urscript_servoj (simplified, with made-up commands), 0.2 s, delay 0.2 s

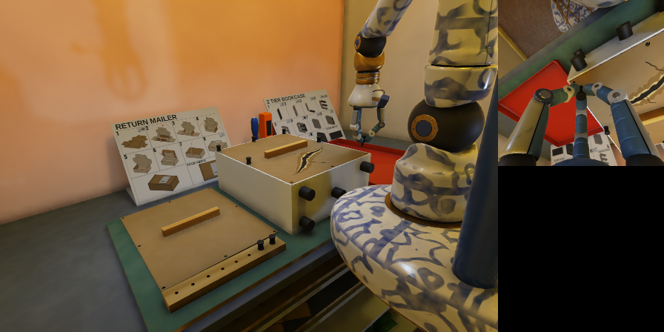R joints 12 -5 -17 135 -2 49 -56, 300 -142 206, 0 0 -100, 88 47 0, 7, tips 0 -11 146, 9 6 146, -10 7 146. Torso joints 583. Base. Camera -130 567 434, 76 -54 -35, -60 -80 -7
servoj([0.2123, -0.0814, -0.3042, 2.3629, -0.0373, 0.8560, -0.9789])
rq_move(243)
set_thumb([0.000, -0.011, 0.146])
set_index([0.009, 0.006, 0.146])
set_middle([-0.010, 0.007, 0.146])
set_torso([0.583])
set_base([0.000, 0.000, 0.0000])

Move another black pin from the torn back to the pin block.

servoj([0.0558, -0.2071, -0.0585, 2.4567, -0.0167, 0.8956, -0.5906])
rq_move(255)
set_thumb([0.000, 0.003, 0.139])
set_index([-0.007, -0.004, 0.135])
set_middle([0.007, -0.003, 0.135])
